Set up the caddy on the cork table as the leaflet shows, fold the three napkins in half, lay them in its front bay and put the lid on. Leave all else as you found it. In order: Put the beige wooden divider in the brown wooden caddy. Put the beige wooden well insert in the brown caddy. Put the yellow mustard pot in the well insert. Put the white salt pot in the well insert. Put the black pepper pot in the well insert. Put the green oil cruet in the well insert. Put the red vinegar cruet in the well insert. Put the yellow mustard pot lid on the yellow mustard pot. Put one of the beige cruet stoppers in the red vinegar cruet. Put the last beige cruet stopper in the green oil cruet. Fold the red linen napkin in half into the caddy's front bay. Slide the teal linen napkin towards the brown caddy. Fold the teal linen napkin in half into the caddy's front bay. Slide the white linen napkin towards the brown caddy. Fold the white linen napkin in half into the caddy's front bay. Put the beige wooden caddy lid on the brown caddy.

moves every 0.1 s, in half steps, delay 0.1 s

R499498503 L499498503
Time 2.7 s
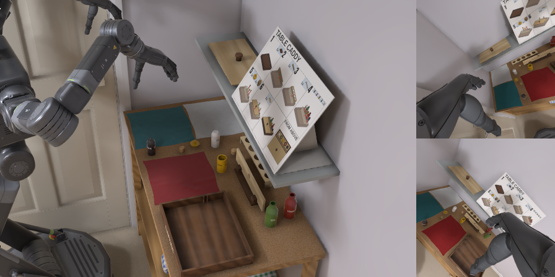C541 R460733586500600500586500551096t515488623i521606624m504606625r487607622l472604602e405712508 L413729661500600500414500449096t515512623i521394624m504394625r487393622l472396602e325677693

B501497498
B503489492
L500500500 B507478485
B510467477
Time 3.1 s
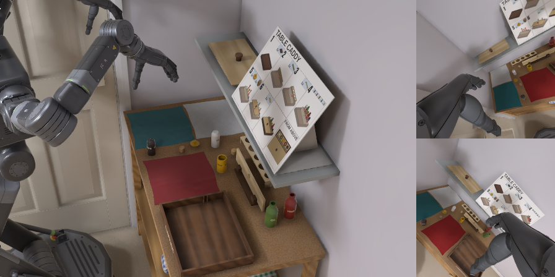C541 R461732582500600500587500549096t515488623i521606624m504606625r487607622l472604602e406712504 L416729658501600500413500450096t515512623i521394624m504394625r487393622l472396602e330677690

B513458471
B515451466
B516446462
B516445461
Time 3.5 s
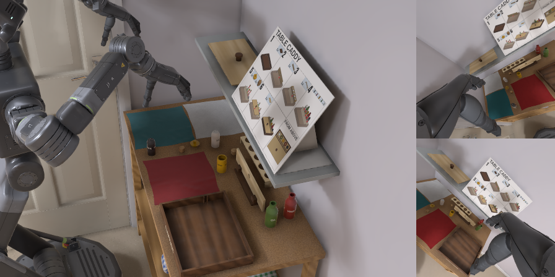C541 R472733559500600500591500542096t515488623i521606624m504606625r487607622l472604602e410712490 L433730638500600500409500457096t515512623i521394624m504394625r487393622l472396602e346677680

B516445461
B515449464
B514454468
B512462473
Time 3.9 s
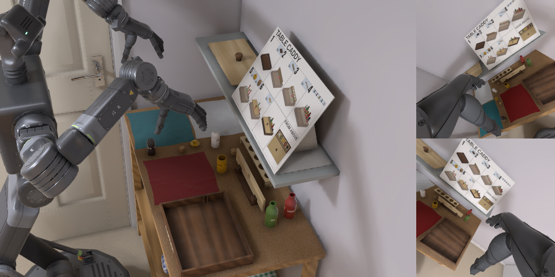C541 R483733528500600500595500532096t515488623i521606624m504606625r487607622l472604602e412712466 L452730610500600500405500468096t515512623i521394624m504394625r487393622l472396602e370677663

B509472480
B505482487
B502493495
hold
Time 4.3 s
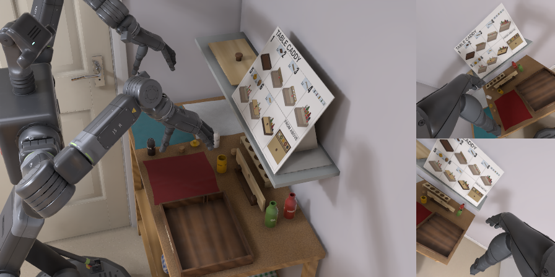C541 R486733513500600500596500527096t515488623i521606624m504606625r487607622l472604602e413711452 L460730596500600500404500473096t515512623i521394624m504394625r487393622l472396602e382677652

hold
hold
hold
hold
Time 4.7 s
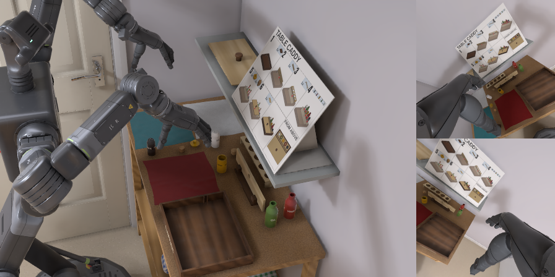C541 R485733514500600500596500527096t515488623i521606624m504606625r487607622l472604602e413712452 L459729598500600500404500472096t515512623i521394624m504394625r487393622l472396602e382677651

hold
hold
hold
hold
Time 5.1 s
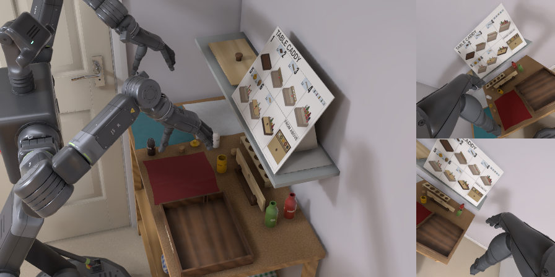C541 R486733513500600500596500527096t515488623i521606624m504606625r487607622l472604602e413712452 L459730597500600500404500472096t515512623i521394624m504394625r487393622l472396602e383677651

hold
hold
R502504499 L500504500e511512507
R500514500e496510500 L500514500e523528519
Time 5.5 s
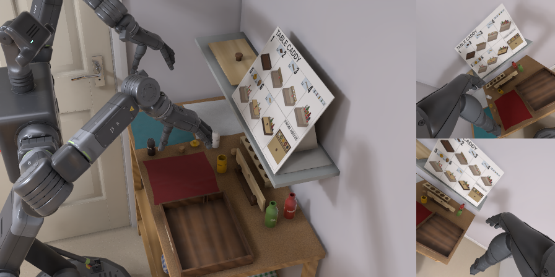C541 R486733513500600500596500527096t515488623i521606624m504606625r487607622l472604602e413712452 L459730597500600500404500472096t515512623i521394624m504394625r487393622l472396602e383677651

R499524503e494518501 L499526503e531546523
R499532506e494528501 L500534504e530556522
R499542506e497540502 L499544506e530564519
R499552503e497548499 L500552504e533568519
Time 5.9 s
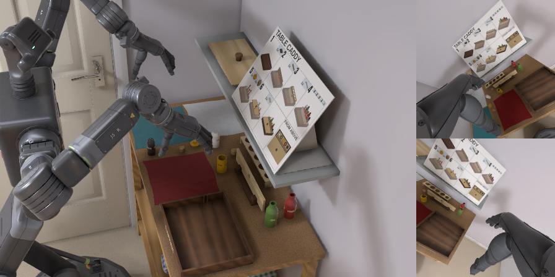C541 R486740514500600500596500527096t515488623i521606624m504606625r487607622l472604602e412717453 L459736597500600500404500472096t515512623i521394624m504394625r487393622l472396602e389687656

R501558502e499550498 L501558502e533568519
R503554501e501550497 L501554502e528564515
R502546503e502548499 L501548502e522560510
R500544504e503548501 L502544503e520558509
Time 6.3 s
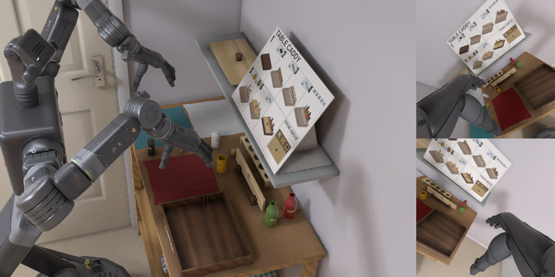C541 R486750513500600500596500527096t515488623i521606624m504606625r487607622l472604602e412727452 L459747597500600500404500472096t515512623i521394624m504394625r487393622l472396602e394700659

R499542503e503548501 L500544504e520558509
R499544503e503548501 L500544504e521558508
R501542502e504548500 L501544502e520558506
R502546503e507552500 L501548502499500503500e523558507
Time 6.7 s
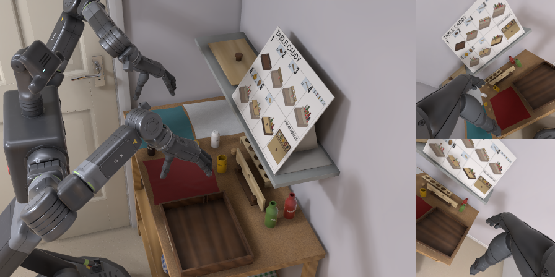C541 R486760514500600500596500527096t515488623i521606624m504606625r487607622l472604602e412736452 L460756598500600500404500472096t515512623i521394624m504394625r487393622l472396602e398711661

R502544503e507550500 L501546502e520556506
R500548504499500503500e506552499 L500548504e522558510
R499544503e506552499 L499544503e521558508
R501542502e507554500 L500542504e523558507
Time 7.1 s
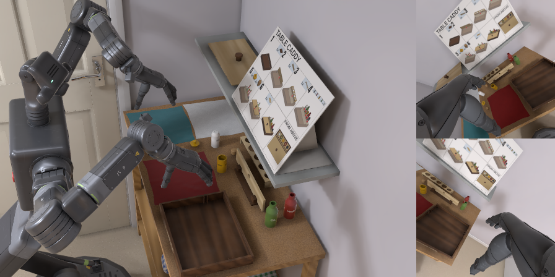C541 R486769514499600500596501527096t515488623i521606624m504606625r487607622l472604602e413746452 L460765598499600500404499472096t515512623i521394624m504394625r487393622l472396602e402723663

R501542502e506556499 L501544502e523558507
R501546502e508558497 L501546502e525560506
R499548503e508560497 L501550502e528562506
R499548503e508562497 L499548503e528562506
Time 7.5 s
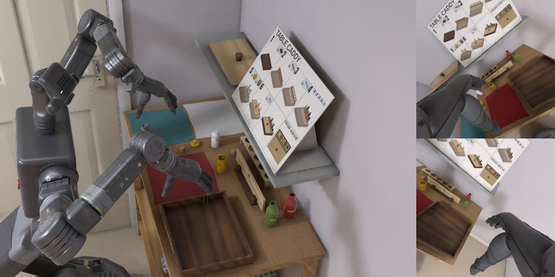C541 R487778514499600500596501527096t515488623i521606624m504606625r487607622l472604602e415757452 L460775598499600500404499472096t515512623i521394624m504394625r487393622l472396602e407734665

R499546503e508560497 L499548503e528562506
R499544503e511562498 L499544503e529562505
R498546501e511564498 L498548501e532564506
R497546502e511564498 L498546501e534564505
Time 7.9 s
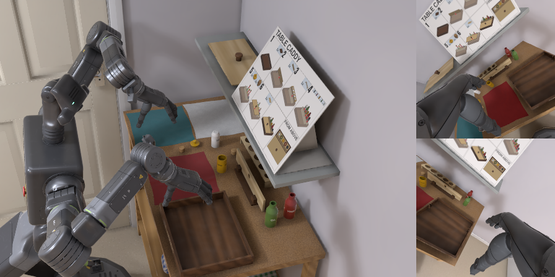C541 R487787514499600500596501527096t515488623i521606624m504606625r487607622l472604602e417769452 L460784598499600500404499472096t515512623i521394624m504394625r487393622l472396602e412746666

R497544502e509564499 L496544500e535564504
R497534502499500498500e510558501 L497534502e533562501
R496524500e507550503 L494526501e531556500
R494514501e503534501 L494514501501500497500e525540499
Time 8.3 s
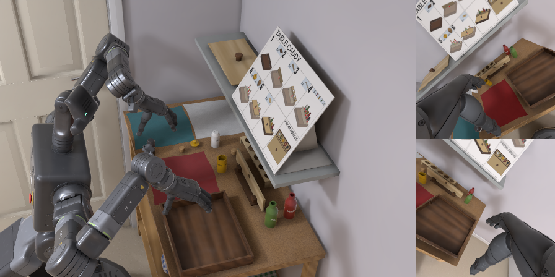C541 R486795514500600500596500527096t515488623i521606624m504606625r487607622l472604602e418780452 L460791598499600500404499472096t515512623i521394624m504394625r487393622l472396602e419759667

R494502501500500500500e498514501 L493504500e517522497
Re497502499 Le510508496
hold
R498500501500500500500
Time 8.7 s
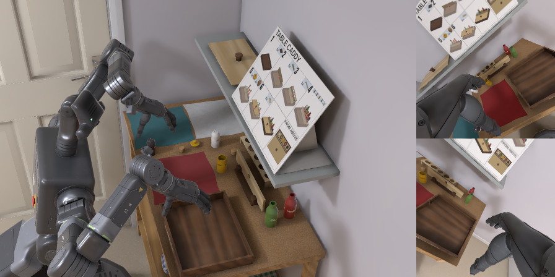C541 R486795514500600500596500527096t515488623i521606624m504606625r487607622l472604602e418782452 L459792597501600500404501472096t515512623i521394624m504394625r487393622l472396602e421761667

hold
hold
R507510515t500505501i500495501m500494500r500495500l500496502 L500506519500508500500e488502522
R513520529t500511501i500489501m500489500r500489500l500492504 L503512538500516500500e475508546
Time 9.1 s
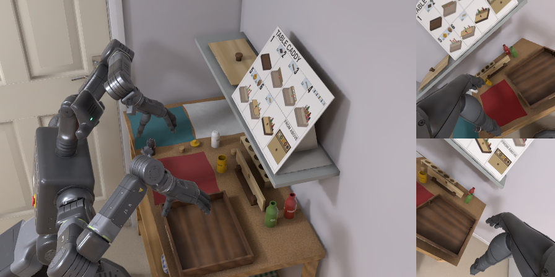C541 R486796514500600500596500527096t515489623i521604625m504605625r487605622l472603603e418781452 L459792598500600500403500474096t515512623i521394624m504394625r487393622l472396602e420762668

R521532546t500511501i500488501m500488500r500488500 L505522565498524501500e471530575
R528538556t500513500i500488500m500488500r500488500l500495502 L509528579498530501500e477554587
R532544560t500512500i500489500m500488500r500488500l501494503 L511532585498534501500e474568594
R532544560t500512500i500489500m500488500r500488500l501490503 L509530584500534500500
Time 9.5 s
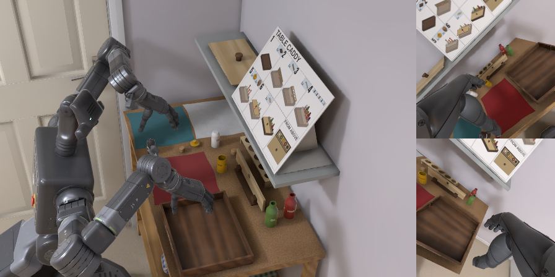C541 R491803524499600500596501527068t515505624i521588626m504589625r488589622l472595607e422775456 L461797612500600500400500492096t515512623i521394624m504394625r487393622l472396602e414770684

R531544558t500513500i500489500m500488500r500488500l500486502 L507530583500534500500
R530544559t500505500i500498500m500499500r500495500l500490501 L507530583500534500500
R531544561t501522497i500490499m500495499r500495500l500493500 L506532586500536500500
R531544561t500501500i500496500m500496500r500496500l500498500 L509530586500534500500
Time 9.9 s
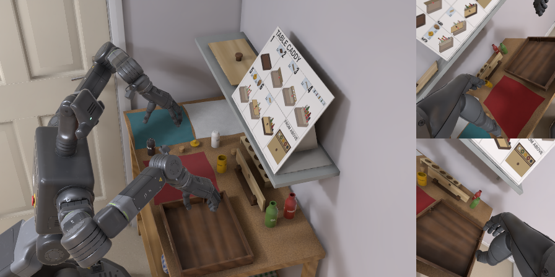C541 R497811534499600500596501527050t515516624i521580626m504581625r488579622l472582609e426770462 L462803626500600500401500513096t515512623i521394624m504394625r487393622l472396602e409781695

R532544560t499500500l500497500 L509532586500534500500
R531542558t499493501 L508530585500534500500
R528540553t500498500m500499500 L505528577500532500500
R525536548502498499500e544492541 L504524568500530500500
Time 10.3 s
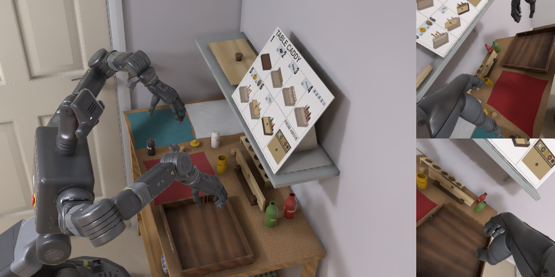C541 R503820545499600500596501527042t515519624i521575626m504576625r488576622l472578609e435763472 L464809642499600500406499535096t515512623i521394624m504394625r487393622l472396602e400795705

R518528536e542504526 L504518552500522500500
R513518525e533510515 L504512537499516498500
R506508510e519506507 L502504518
R499502506e509504504 L497504511500502500500
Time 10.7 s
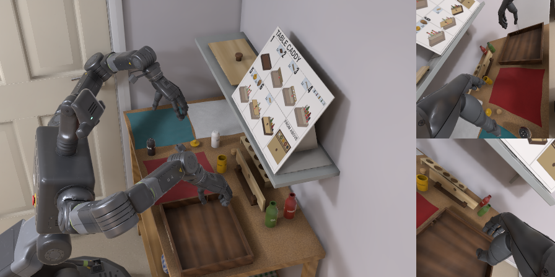C541 R508826551499600500596501528042t515519624i521575626m504576625r488575622l472578609e443762478 L466813651500600499413500549096t515512623i521394624m504394625r487393622l472396602e394802709

hold
R492494505499500498500
hold
hold
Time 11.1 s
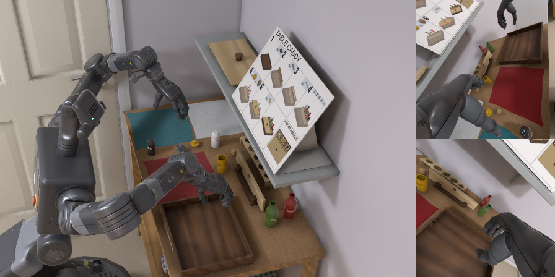C541 R508825552500600500596500528042t515519624i521575626m504576625r488575622l472578609e443762478 L466813651499600500413500549096t515512623i521394624m504394625r487393622l472396602e393802709

L496496498500492500500
L500494488500486500500
L506492475502478499500
L513492464502472499500
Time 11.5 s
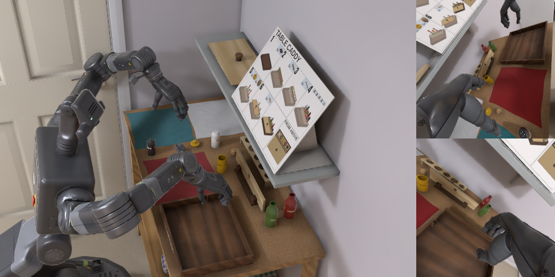C541 R506825553500600500596500528042t515519624i521575626m504576625r488575622l472578609e443762478 L466812650500600500409500541096t515512623i521394624m504394625r487393622l472396602e395800709

L519492455502470499500
L518492453500470500500
L516490457500470500500
R497496499 L512490459500470500500
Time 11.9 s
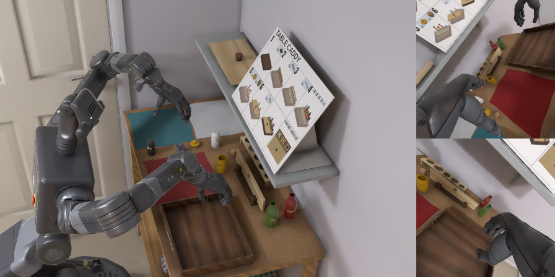C541 R507825553500600500596500528042t515519624i521575626m504576625r488575622l472578609e443762478 L470811641500600500402500522096t515512623i521394624m504394625r487393622l472396602e403795704

L509492469501476497500
L505494481501484497500
L502496492500492500500
hold
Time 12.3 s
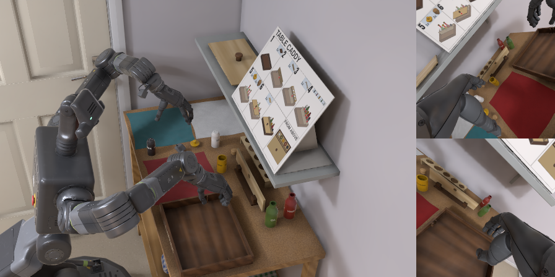C541 R507825552500600500596500528042t515519624i521575626m504576625r488575622l472578609e443762478 L472810637500600500400500510096t515512623i521394624m504394625r487393622l472396602e407791701

hold
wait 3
L496496500
hold
hold
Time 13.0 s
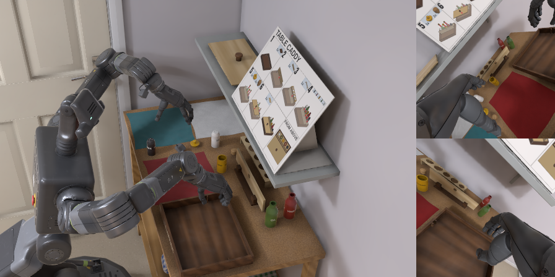C541 R507825552500600500596500528042t515519624i521575626m504576625r488575622l472578609e443762478 L471809637500600500400500510096t515512623i521394624m504394625r487393622l472396602e407791701

L497498499
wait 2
R499498498
R500496493500502500500
R502492485502506499500
R505486471503510498500
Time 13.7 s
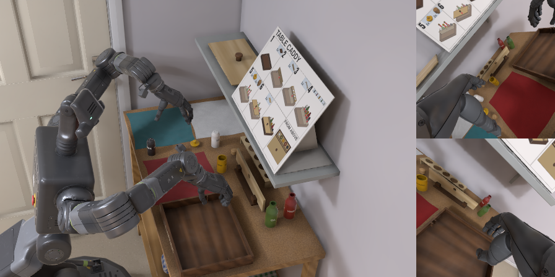C541 R508825551500600500596500527042t515519624i521575626m504576625r488575622l472578609e442763478 L471809637500600500400500510096t515512623i521394624m504394625r487393622l472396602e407791701

R509482457505514497500
R510478444508518497500
R511476434510522496500e468516463
R510476425511524498500e463520459
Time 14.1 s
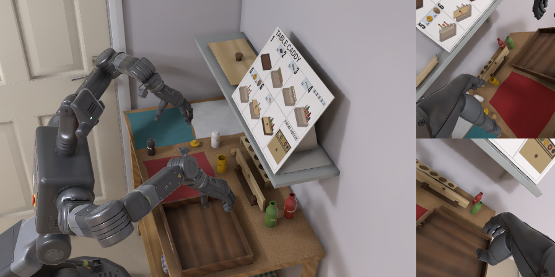C541 R510821541502600505599497515042t515519624i521575626m504576625r488575622l472578609e438766471 L471809637500600500400500510096t515512623i521394624m504394625r487393622l472396602e407791701

R508478418513526499500e462528453
R505482412516530499500e460540447
R502488409519530500500e459548445
R498498409520530502500e462558446
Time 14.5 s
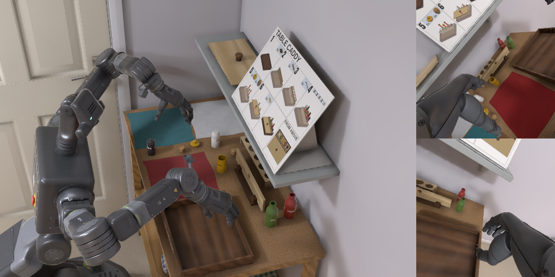C541 R512818525504599515600496496042t515519624i521575626m504576625r488575622l472578609e430773461 L471810637500600500400500510096t515512623i521394624m504394625r487393622l472396602e408792701

R496504413524530504500e465568447
R494514422525528506500e471576450
R494524433527526509500
R493532448528522511500
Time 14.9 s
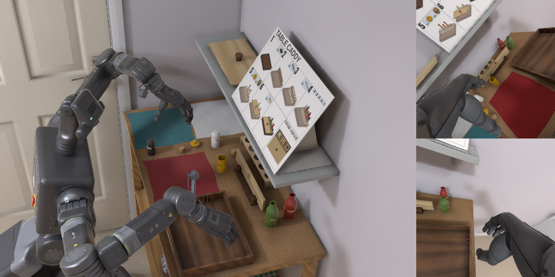C541 R511821510505595531597502477042t515519624i521575626m504576625r488575622l472578609e424788451 L471809637500600500400500510096t515512623i521394624m504394625r487393622l472396602e407791701

R493540466529518513500 L498500501
R495544489530512514500e513604480
R499548510530508514500e528602492
R504548533528502515500
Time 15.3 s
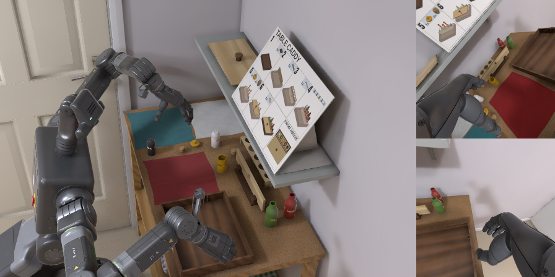C541 R511829507500587550594517470042t515519624i521575626m504576625r488575622l472578609e426808446 L471810636500600500400500510096t515512623i521394624m504394625r487393622l472396602e408792701

R506542555524498516500e555592513
R504536575521492515500e568588526
R506524593516486514500e580576538
R508518603511482510500e587558549
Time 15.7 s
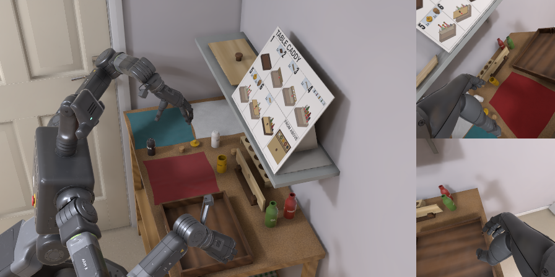C541 R512837520489578562592531477042t515519624i521575626m504576625r488575622l472578609e438825450 L471809636500600500400500510096t515512623i521394624m504394625r487393622l472396602e408791701

R510508611503478505500e589540556
R511498616497476499500e591522563
R511492613490474492500e590506569
R513488612486472485500e584492570
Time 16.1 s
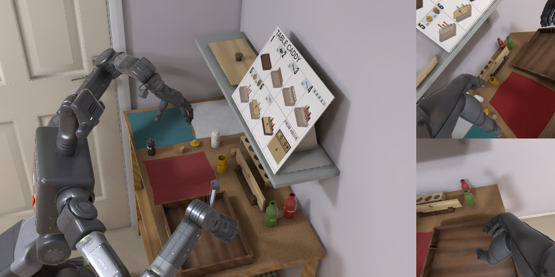C541 R514838542479578559594532492042t515519624i521575626m504576625r488575622l472578609e456830463 L471810637500600500400500510096t515512623i521394624m504394625r487393622l472396602e408792701

R513482608481474481500e577476570
R512478603478474476500e570464572
R512476596474476474500e562458570
R512474587473478472500e553452571
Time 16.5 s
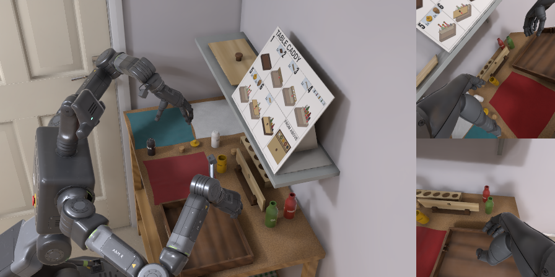C541 R517835562482589543598518506042t515519624i521575626m504576625r488575622l472578609e469824476 L471810637500600500400500510096t515512623i521394624m504394625r487393622l472396602e408791701

R509470579472480470500e543446562
R505468570474482469500e535444561
R505470561475484471500e528444556
R504468552476486473500e521448548
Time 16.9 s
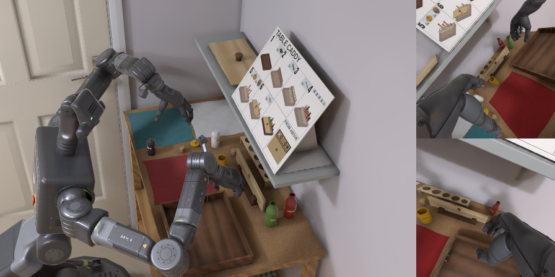C541 R519830575495597524599500517042t515519624i521575626m504576625r488575622l472578609e477813488 L471809637500600500400500510096t515512623i521394624m504394625r487393622l472396602e408791701

R504470545477488474500e516450544
R502474537479490478500e512456542
R502476529483492480500e507460534
R500478523487494482500e504468526
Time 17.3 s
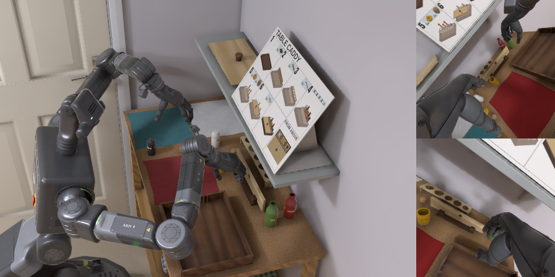C541 R520825583510599510596488525042t515519624i521575626m504576625r488575622l472578609e479804497 L471809637500600500400500510096t515512623i521394624m504394625r487393622l472396602e407791701

R501484516489496486500e503476520
R499488510492498491500e502484515
R499492506
hold
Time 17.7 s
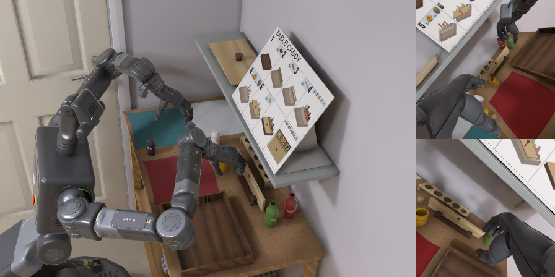C541 R521823585516599505595483527042t515519624i521575626m504576625r488575622l472578609e479801499 L471810637500600500400500510096t515512623i521394624m504394625r487393622l472396602e408791701

hold
R499498498
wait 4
R496496498
hold
hold
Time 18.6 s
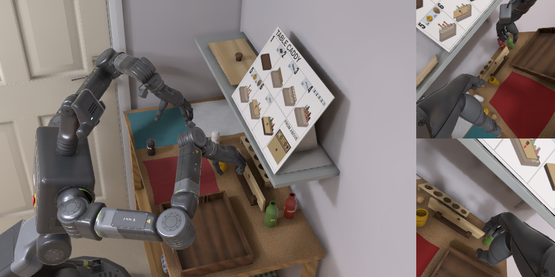C541 R521823585516599505595483527042t515519624i521575626m504576625r488575622l472578609e479800500 L471810637500600500400500510096t515512623i521394624m504394625r487393622l472396602e408791701

hold
R504504507
R512514516
R520526528501498497500
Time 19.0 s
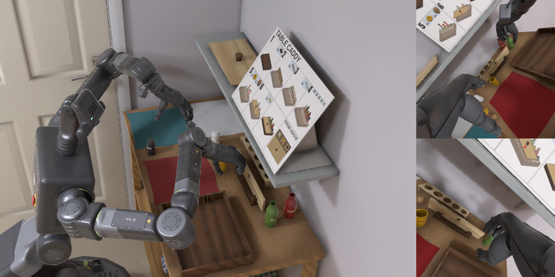C541 R522824586516599505595483527042t515519624i521575626m504576625r488575622l472578609e480801501 L471810637500600500400500510096t515512623i521394624m504394625r487393622l472396602e408791701

R524532535
R528536537501500497500
R528534537
R528534537501500497500
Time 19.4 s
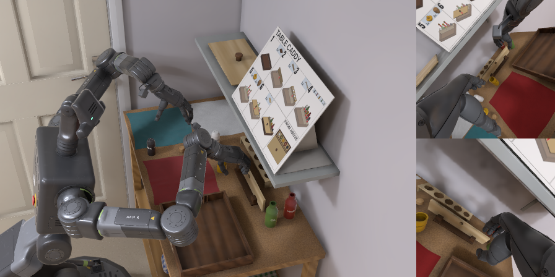C541 R527830592518598505594482528042t515519624i521575626m504576625r488575622l472578609e482803505 L471810637500600500400500510096t515512623i521394624m504394625r487393622l472396602e408791701

R528534537501500497500
R529536539501500497500
R530536538e507514538
R533532534
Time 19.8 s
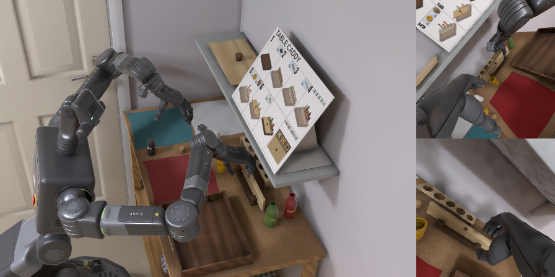C541 R533838601519598505594481528042t515519624i521575626m504576625r488575622l472578609e484808514 L471810637500600500400500510096t515512623i521394624m504394625r487393622l472396602e408791701

R538530531500500500500
R541528529500500504500
R542528526500500507500
R535532518497500511500
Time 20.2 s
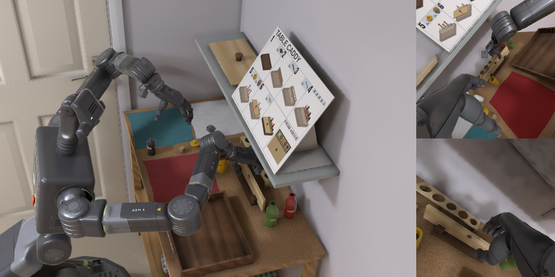C541 R541844607516599505595484528042t515519624i521575626m504576625r488575622l472578609e485810523 L471810637500600500400500510096t515512623i521394624m504394625r487393622l472396602e408791701

R523538511495500515500
R513538506494500518500
R506536501494500518500
R502528499497500514500
